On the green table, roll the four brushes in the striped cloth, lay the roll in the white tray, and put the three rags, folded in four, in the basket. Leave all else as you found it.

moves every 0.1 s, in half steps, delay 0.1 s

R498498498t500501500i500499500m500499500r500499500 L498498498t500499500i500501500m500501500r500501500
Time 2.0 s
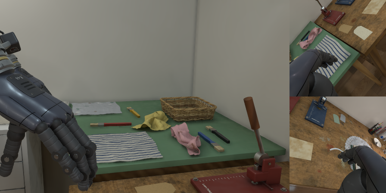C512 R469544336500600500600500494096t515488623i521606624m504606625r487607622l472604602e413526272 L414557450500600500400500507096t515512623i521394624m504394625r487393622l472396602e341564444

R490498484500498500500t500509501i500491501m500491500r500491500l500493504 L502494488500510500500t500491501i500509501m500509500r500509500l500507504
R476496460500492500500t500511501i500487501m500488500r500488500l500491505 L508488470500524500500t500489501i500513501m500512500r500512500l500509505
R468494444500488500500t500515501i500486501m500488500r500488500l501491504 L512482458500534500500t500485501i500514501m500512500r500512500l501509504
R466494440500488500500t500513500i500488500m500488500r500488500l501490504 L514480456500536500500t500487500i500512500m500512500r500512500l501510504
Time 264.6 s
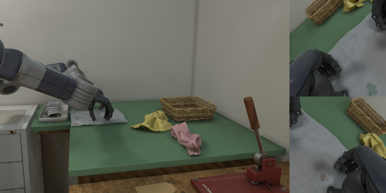C512 R450589548500600508588496548039t515520624i521574626m504574625r488575622l473577609e450541455 L437589589505600493400504491039t515480624i521426625m504426625r488425622l472423609e345550550

R500510496 L500510496e500498502
R500512496 L500508498
R500512496 L500510498
hold
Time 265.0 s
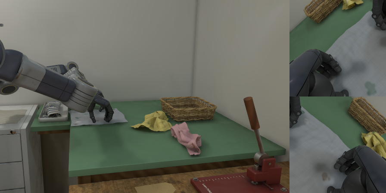C512 R450591547500600509587496548039t515520624i521574626m504574625r488575622l473577609e450543454 L437591589505600493400504491039t515480624i521426625m504426625r488425622l472423609e345551550

R500508498t500499501i500501500
Lt500501500
hold
Rt500503500i500494499m500496500r500495500l500497500 Lt500496500i500504500m500504500r500504500l500504500
Rt500504500r500494500l500496500 Li500505500m500505500r500505500
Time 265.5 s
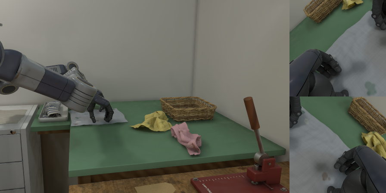C512 R450591547500600508587496548039t515520624i521574626m504574625r488575622l473577609e450543454 L437591589504600493400504491040t515481624i521426625m504426625r488425622l472423609e345550550

Rt500504500i500494500m500496500r500494500 Lm500505500r500505500l500504500
Rt500504500i500496500m500496500r500494500l500496500 Lt500496500i500505500m500505500r500505500l500505500
Rt501504500i500496500m500496500r500494500l500496500 Lt500496500i500505500m500505500r500505500l500505500
Rt501505500i500495500m500496500r500494500l500495500 Lm500505500r500505500l500505500
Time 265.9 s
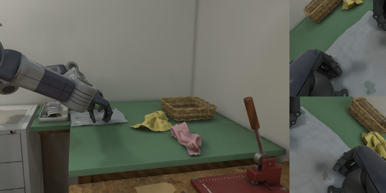C512 R450591547500600508587496549031t514521624i521567625m504569625r488566622l473571609e450543454 L436591589504600493400504491031t516479624i521432625m504433625r488432622l472429609e345550550

Rt501500500i500496500m500496500r500494500l500495500 Lt499495500i500505500m500505500r500505500l500505500
Ri500496500m500496500r500494500l500495500 Li500505500m500505500r500505500l500505500
Ri500495500m500496500r500494500l500495500 Lt500495500i500505500m500505500r500505500l500506500
Ri500495500m500495500r500494499l500494500 Lt500495500i500505500m500505500r500505500l500506500
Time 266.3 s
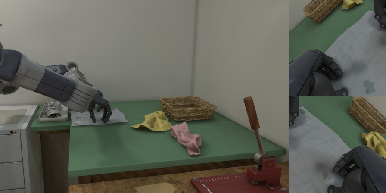C512 R450591547500600508587496548026t515522624i521562625m504565625r488560622l472566609e450543454 L437591589504600493400504491023t515476624i521438625m504438625r488437622l472434609e345550550

Ri500495500m500495500r500494499l500494500 Lt500494500i500505500m500505500r500505500l501506500
Ri500495500m500495500r500494500l500494500 Lt500494500i500505500m500505500r500505500l501506500
Ri500495500m500495500l500494500 Lt500493500i500505500m500505500r500505500l500506500
Ri500495500m500495500r500495500l500494500 Lt499493500i500505500m500505500r500505500l500506500
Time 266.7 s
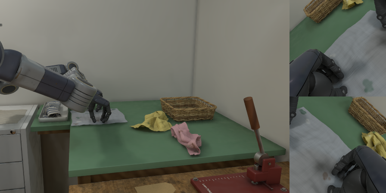C512 R450591547500600508587496548020t515522624i521556626m504558625r488552622l472558610e450543454 L437591589504600493400504491012t516471625i521444626m504445626r488444622l473443609e345550550

Ri500494500m500495500l500494500 Lt499493500i500506500m500506500r500505500l500506500
Ri500494499m500495500l500494500 Lt500493499i500506499m500506499r500506500l500506500
Ri500495499m500495500 Lt500492499i500505498m500505499r500505500
Rm500495500r500499500 Lt500493500
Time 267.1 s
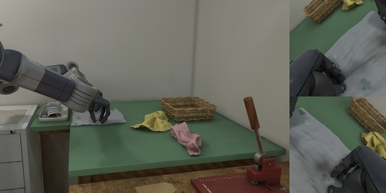C512 R450591548500600509587496548014t515521624i521549625m504552625r488548622l472551610e450543454 L437591589505600493400504491000t515465625i521450625m504451626r487451622l472450610e345551550

Rm500495500 Lt500497500i500501500m500501500
Rt501519497i499494498m500497499 L496508498t501483494i499508498m500505498
Rt503533490i498486493m501495496 Lt503469485i498516493m501510495
Rt505543482i498480489m501491494 Lt505461478i497521489m501513493
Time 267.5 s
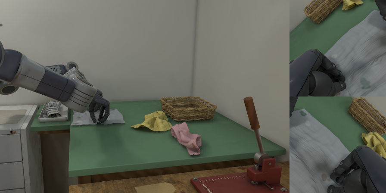C512 R450591548500600509587496549008t515524624i520546624m504547625r488547622l472549610e450543454 L437591589505600493400504491000t516462625i521452625m504451626r488453622l472452610e345551550

Rt504535484
Ri497482490
Rt504534484m501492497 Lt504466480
Rt504535483
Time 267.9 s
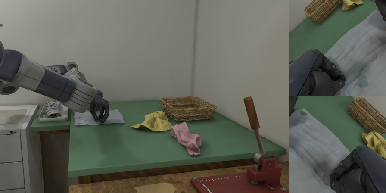C512 R450591548500600509587496548000t516534623i521546624m504545623r488547622l472549610e450543454 L437591589505600494400505491000t516457623i522451625m506451626r488453622l472452610e345551550

Ri497480489
hold
Rt504535482 L498506498
R500498494 L498498498t505468481
R500488494 L498488498
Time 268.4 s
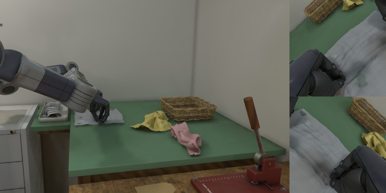C512 R450591548500600509587496548000t516536623i521547624m504543624r488547622l472549610e450543454 L437591589505600493400504492000t516456623i522451625m506452626r488453622l472452610e345551550

R502480496e506486504 L498480500
R500476496t504534483 L498474498
R500474496 L498472496
R500474496 L498474496
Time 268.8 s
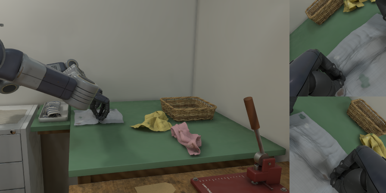C512 R450587547500600508587496548000t516537623i521547625m504543623r488547622l472549610e451541454 L437587589505600493400504491000t515456623i522451625m506452626r488453622l472452610e345550550

R500474498 L500476498
R500478498 L500478498
R500486496 L500484498
hold
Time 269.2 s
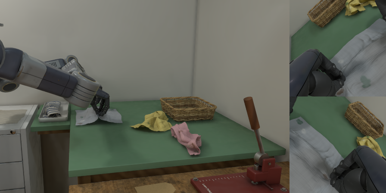C512 R450583547500600508587496548000t516538623i521547625m504543624r488547622l472549610e452539455 L437583589505600493400504491000t515456623i522451625m506452626r488453622l472452610e345548551

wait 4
L500498496
hold
hold
hold
R500480498 L500482496
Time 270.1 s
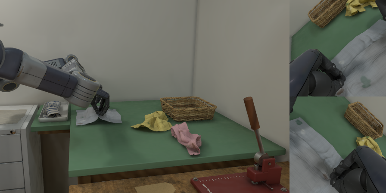C512 R450582547500600508587496548000t516538623i521547625m504543624r488547622l472549610e452539455 L437582589505600493400504491000t515456623i522451625m506452626r488453622l472452610e345548551

R500464498 L500464496
R498456496 L498454498
R498458496 L498456498
R500456498e504474510 L500456498
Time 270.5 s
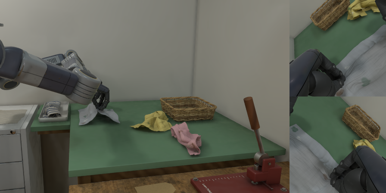C512 R450574547500600508587496548000t516538623i521547625m504543624r488547622l472549610e453536456 L437574589505600493400504491000t515456623i522451625m506452626r488453622l472452610e345545553

R500458498 L500458496
R500458496 L500458496e502476512
R498458496 L498458496
R500456498 L498456498
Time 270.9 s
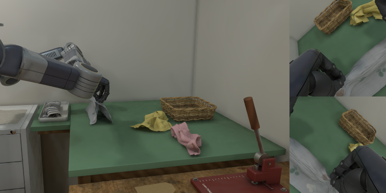C512 R450566547500600508588496548000t516538623i521547625m504543624r488547622l472549610e453532457 L437566589505600493400504491000t515456623i522451625m506452626r488453622l472452610e345541555

R498458498 L498456498
R498460492 L498460494
R494464488 L496462490
R496464488 L494464488
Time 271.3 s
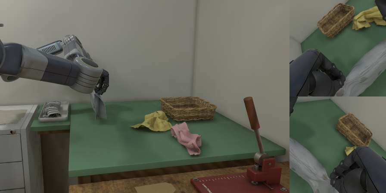C512 R450557547500600508587496548000t516538623i521547625m504543624r488547622l472549610e454528458 L436557588505600493400504491000t515456623i522451625m506452626r488453622l472452610e346536557

R494464488e504478504 L494464488
R494464488 L494464488
R494468488 L494468488
R496480490 L496480492
